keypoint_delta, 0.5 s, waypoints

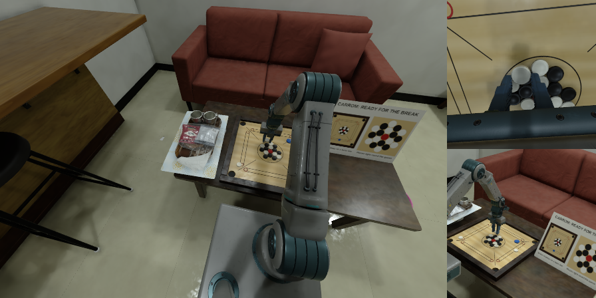R 258 729 580, 1 100 0, 97 0 -23, 27. Base. Camera 1265, 0 82 58, 100 0 0

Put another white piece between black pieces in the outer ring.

R502507389504500498495500500 B500500500
